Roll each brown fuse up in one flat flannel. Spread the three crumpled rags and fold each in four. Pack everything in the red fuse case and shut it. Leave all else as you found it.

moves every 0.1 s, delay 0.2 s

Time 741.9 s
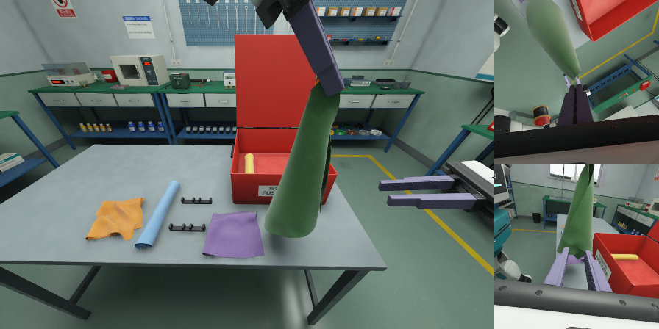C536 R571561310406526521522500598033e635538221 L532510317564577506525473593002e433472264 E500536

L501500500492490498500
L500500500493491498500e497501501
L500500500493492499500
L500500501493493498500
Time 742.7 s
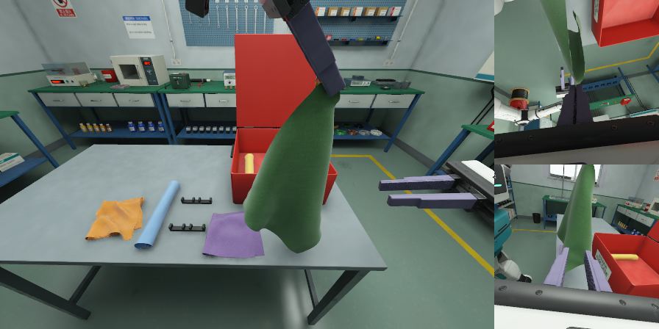C536 R571561310406526521522500598033e635538221 L532510317567574506499493600002e432471263 E500536

L500500500499499500500
hold
hold
hold
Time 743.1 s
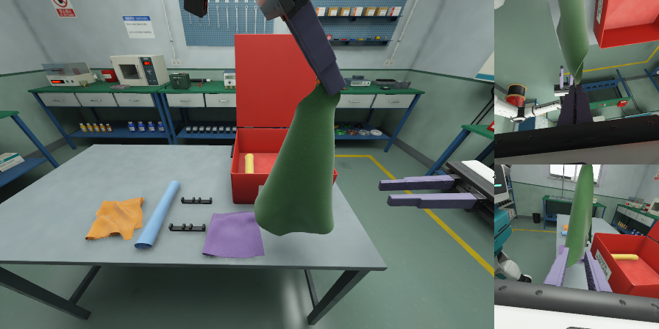C536 R571561310406526521522500598033e635538221 L532510317567574506497495600002e433471262 E500536

hold
hold
hold
hold
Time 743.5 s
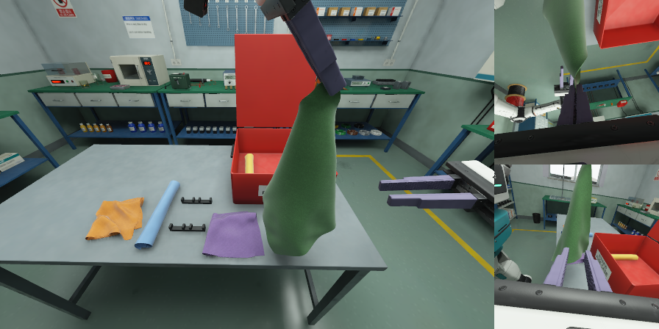C536 R571561310406526521522500598033e635538221 L532510317567574506497495600002e433471262 E500536

hold
hold
hold
hold
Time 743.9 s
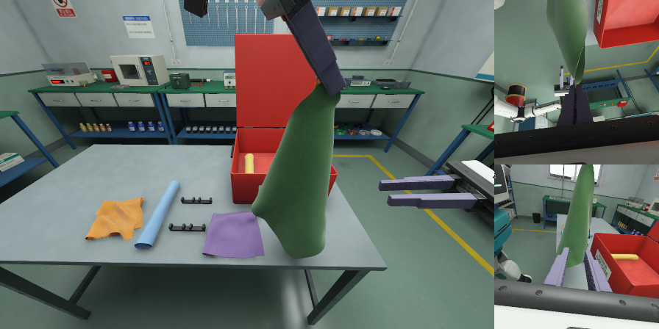C536 R571561310406526521522500598033e635538221 L532510317567574506497495600002e433471262 E500536

hold
hold
hold
hold
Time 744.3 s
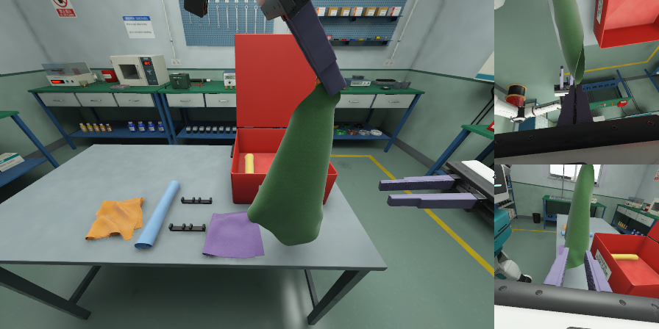C536 R571561310406526521522500598033e635538221 L532510317567574506497495600002e433471262 E500536

hold
hold
hold
hold
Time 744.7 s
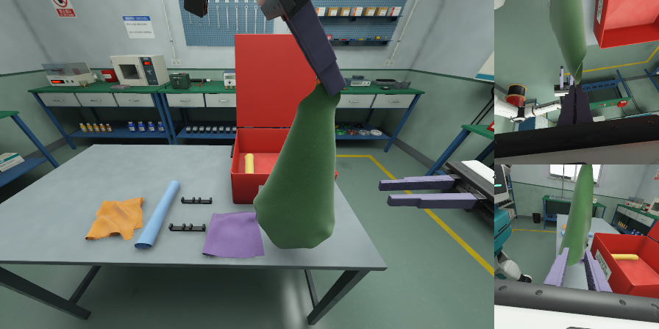C536 R571561310406526521522500598033e635538221 L532510317567574506497495600002e433471262 E500536

hold
hold
hold
hold
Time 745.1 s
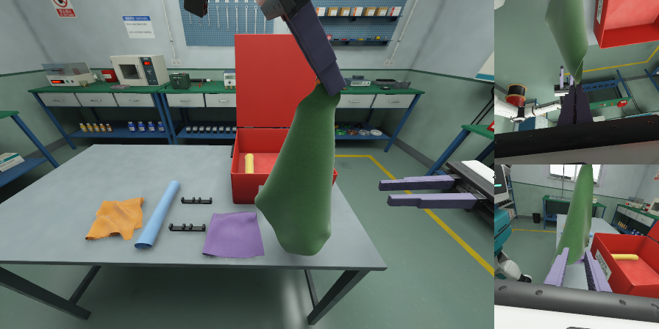C536 R571561310406526521522500598033e635538221 L532510317567574506497495600002e433471262 E500536

hold
hold
hold
hold
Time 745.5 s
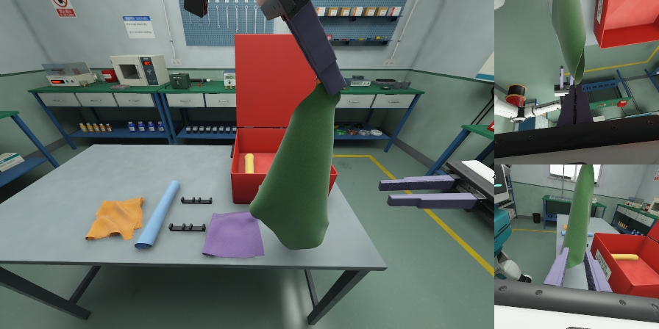C536 R571561310406526521522500598033e635538221 L532510317567574506497495600002e433471262 E500536

hold
hold
hold
hold
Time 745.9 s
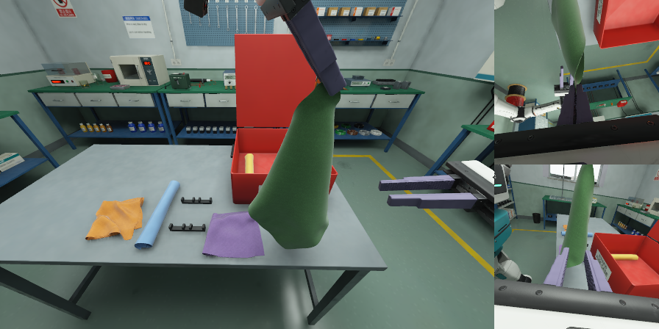C536 R571561310406526521522500598033e635538221 L532510317567574506497495600002e433471262 E500536

hold
hold
hold
hold
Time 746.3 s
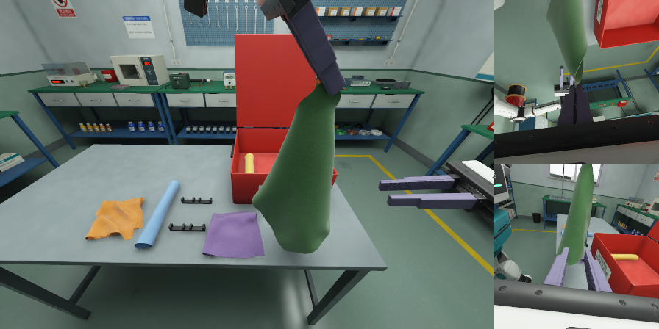C536 R571561310406526521522500598033e635538221 L532510317567574506497495600002e433471262 E500536

hold
hold
hold
hold
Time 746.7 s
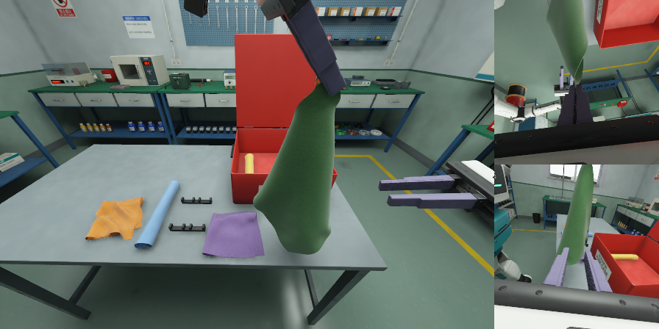C536 R571561310406526521522500598033e635538221 L532510317567574506497495600002e433471262 E500536

hold
hold
hold
hold
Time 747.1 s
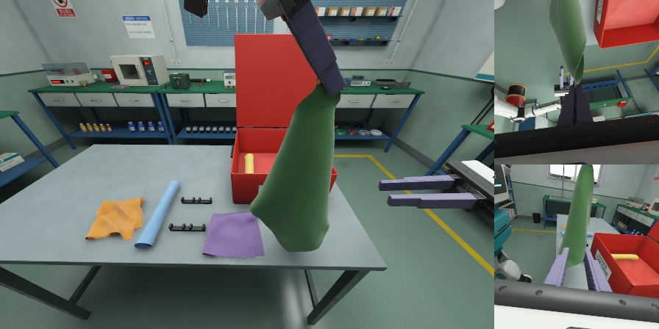C536 R571561310406526521522500598033e635538221 L532510317567574506497495600002e433471262 E500536

hold
hold
hold
hold
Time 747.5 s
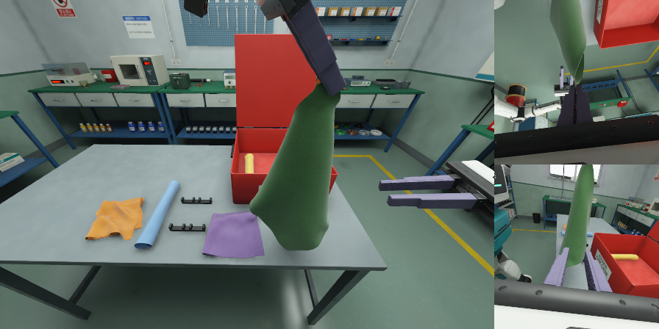C536 R571561310406526521522500598033e635538221 L532510317567574506497495600002e433471262 E500536

hold
hold
hold
hold
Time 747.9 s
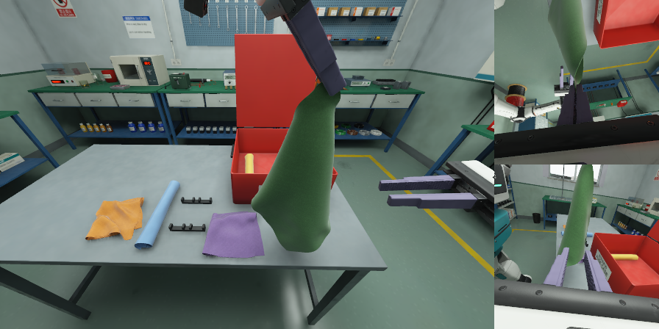C536 R571561310406526521522500598033e635538221 L532510317567574506497495600002e433471262 E500536

hold
R500501502 L500500499501503500500
R500502503500499500500 L500500499502506501500
R499502504499498500500 L500500500502508501500
R499502504500497500500 L500500499503509501500
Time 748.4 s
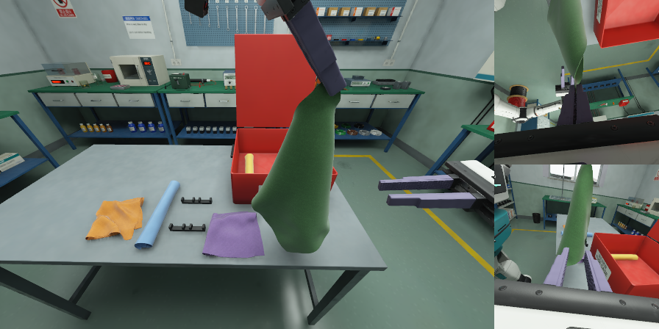C536 R571561311406526521521500598033e635538222 L532510317566575504501493600002e433472263 E500536

R499502505500497500500 L500500499503510501500
R498502505500498500500 L500500498503511501500
R498503505500498500500 L501500499504511501500
R499503505500497500500 L500501499504511500500
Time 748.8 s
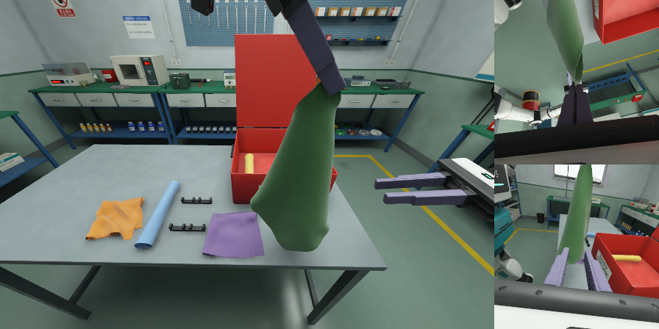C536 R570562313405526517517500599033e635537227 L532510316565576498516489598002e434474267 E500536

R499503505500497500500 L500500498504512500500
R498503506500498499500 L500500499503513500500
R498503506500497499500 L500500498503513500500
R499502506500497500500 L500500498504512500500
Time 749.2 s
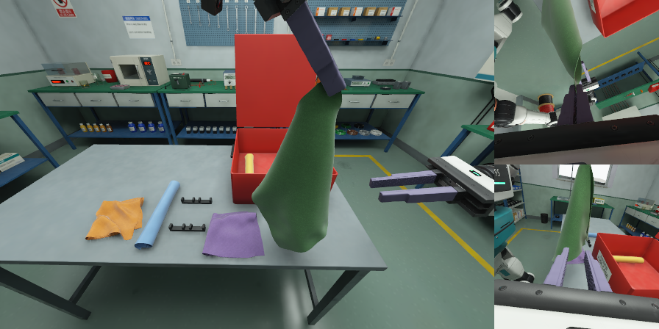C536 R570563315404526513513500599033e634537232 L532510316564576490534483593002e437477272 E500536

R499502505500498500500 L500500499504511500500
R499503505500498500500 L500500499503511499500
R499503505500497500500 L501500499503511499500
R499502505 L501500499503510499500
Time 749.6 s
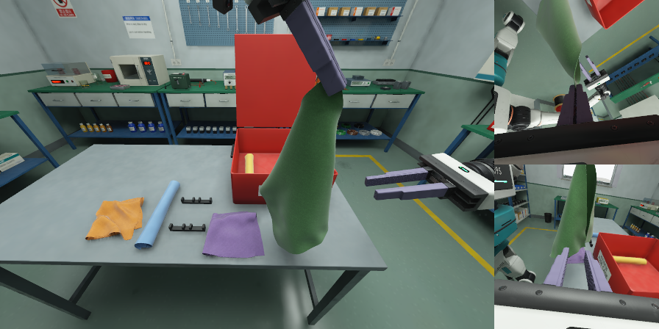C536 R569564318404526509509500600033e633537237 L532510315562577483550478584002e440481275 E500536

R499502504500498500500 L500500499502509499500
R499502503 L500500498502508499500
R499502503500499500500 L500500499502507499500
R499501502500499500500 L500500499501506499500
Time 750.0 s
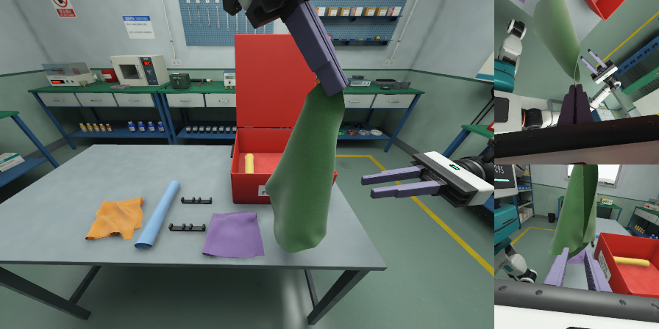C536 R569566319404526506506500600033e632537241 L532510314560576477561474575002e443484278 E500536

R499500502500499500500
R500500501 L500500500
hold
hold
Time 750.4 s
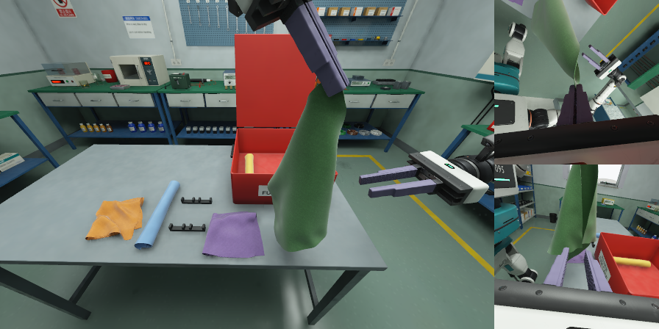C536 R569566320404526504505500600033e632537243 L532510314560576475564473572002e445485279 E500536

hold
hold
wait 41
R495496499500501499500
R489492499500503499503
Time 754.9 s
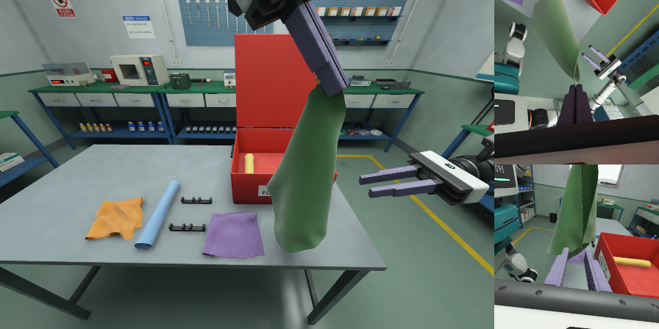C536 R569566320404526504505500600033e632537243 L532510314560576475564473572002e445485279 E500536

R485490499500504498500
R484489498500504497500
R483488498500504497500
R483488498499504497500
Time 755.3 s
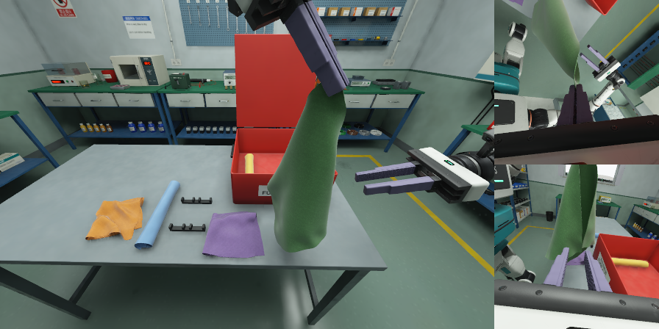C536 R563562319405529509510500600033e633536239 L532510314560576475564473572002e445485279 E500536

R483488498499504498500
R484489498500504498500
R487490499500504498500
R490492499500503499500
